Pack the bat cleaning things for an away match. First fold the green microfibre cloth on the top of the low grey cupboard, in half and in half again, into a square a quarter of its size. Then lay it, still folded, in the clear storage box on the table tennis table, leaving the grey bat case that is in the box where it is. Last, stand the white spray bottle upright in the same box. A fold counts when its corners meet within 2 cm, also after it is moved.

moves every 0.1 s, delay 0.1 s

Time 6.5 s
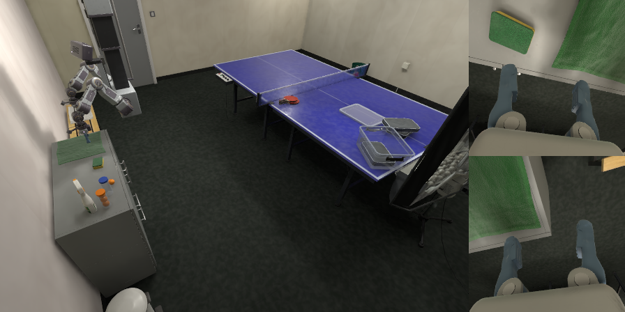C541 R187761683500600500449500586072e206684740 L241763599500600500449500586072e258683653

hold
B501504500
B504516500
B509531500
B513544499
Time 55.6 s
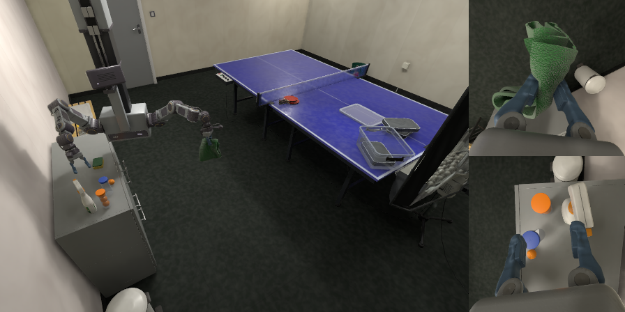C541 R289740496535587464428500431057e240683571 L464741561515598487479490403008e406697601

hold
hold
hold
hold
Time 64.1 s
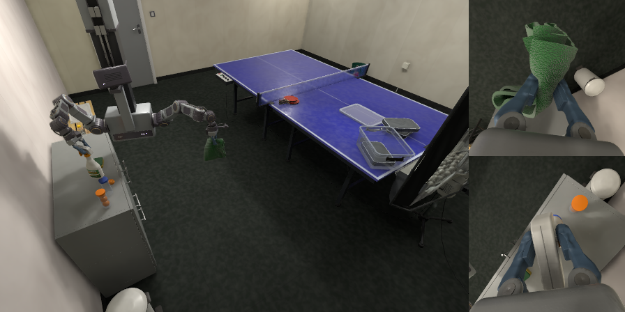C541 R298719513549587491483500402023e246680580 L474741562515598487480490403008e417697602

B508557504
B509562505
B509566506
B510569506
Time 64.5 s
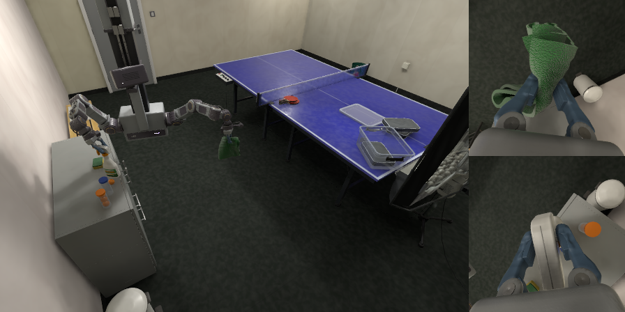C541 R323719516549587492484500401023e271680581 L499741567515598487481490402008e441697606

B510570506
B510569506
B509568505
B509565505
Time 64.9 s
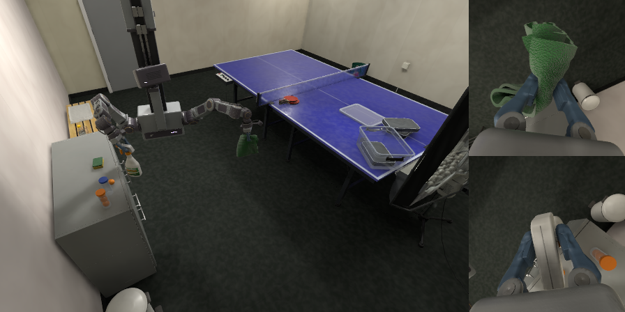C541 R356719519549587493486500401023e301680584 L530741573515598487483490402008e471697611

B509562505
B508556505
B507550504
B506542504
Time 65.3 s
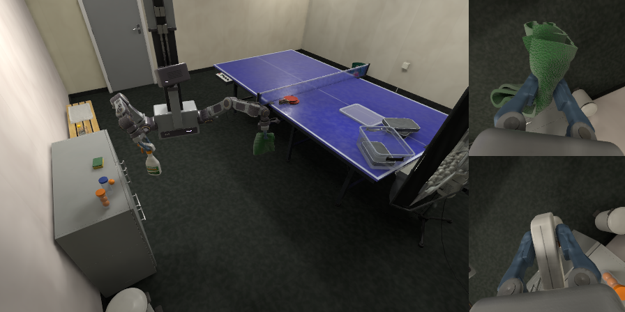C541 R384719522550587493487500401023e329680586 L558740579515598487484490402008e498697616

B505534503
L499500500 B504526502
B503517501
B501507501
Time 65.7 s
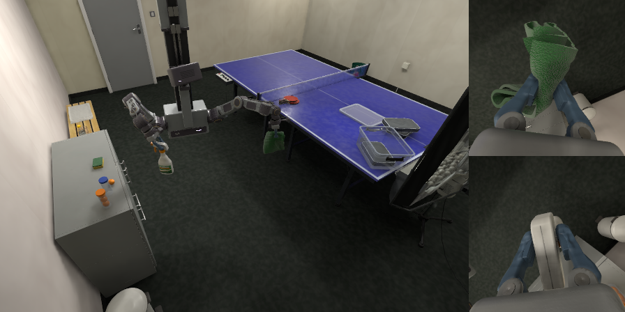C541 R400719524550587494488500401023e345680588 L574740583515598488485490402008e514697619

B501505501
B502511501
B505521501
B507531502
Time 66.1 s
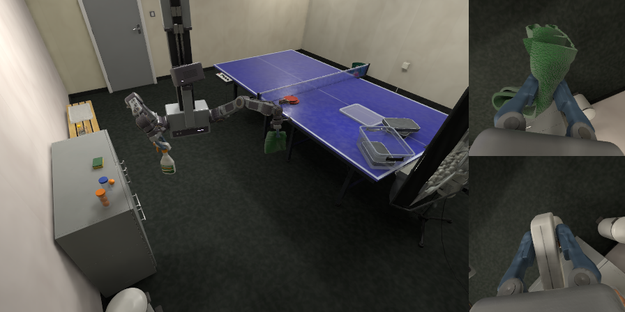C541 R404719525549587494488500401023e349680588 L577741584515598488485490402008e518697620

B508540504
B510548504
B511554505
B513560505
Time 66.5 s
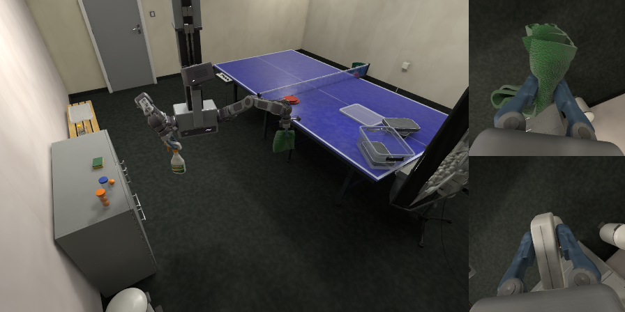C541 R421719526550587495489500401023e365680589 L594741587516598488486490401008e534697622

B513564505
B514567505
B514568506
B515569506
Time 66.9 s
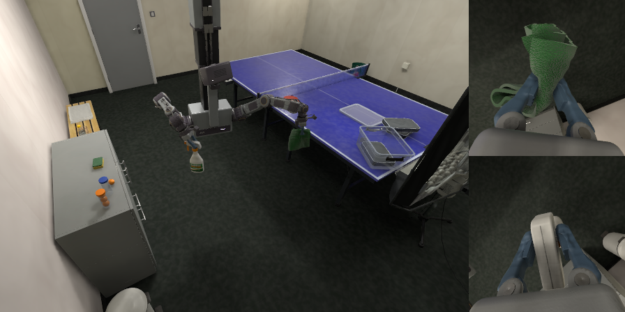C541 R450719529550587495491500400023e393680591 L622741592516598488488490401008e562697627

B514568506
B514566506
B513562505
B512557505
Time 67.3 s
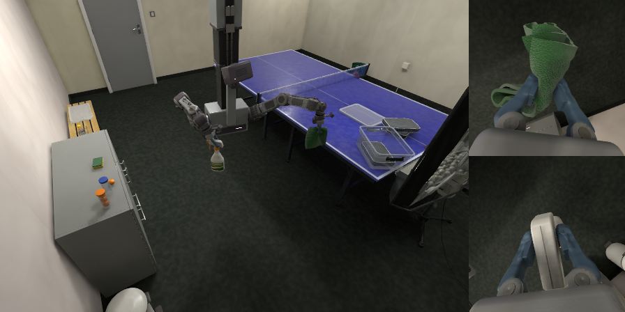C541 R482719532550587496493500400023e424680593 L653740599516598488489490401008e592697632

B511551504
B509545504
B508537503
B506528503
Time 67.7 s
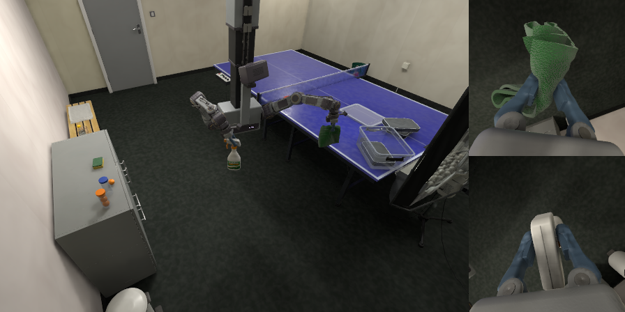C541 R507719535550587497494500400023e447680595 L676740604516598488491490401008e615697637

B504519502
B502510501
B501505500
B502509500
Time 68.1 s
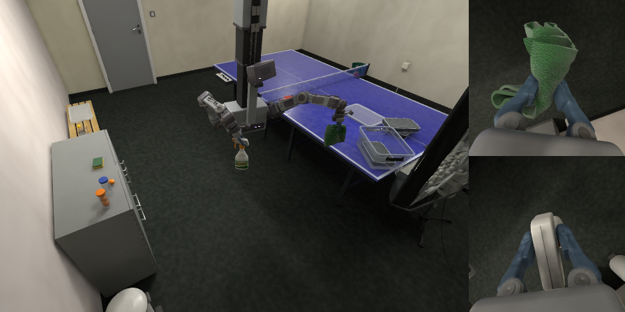C541 R517719536550587497495500400023e457680596 L686740606516598489491490401008e624697639

B505518501
B508528503
B511536504
B513544504
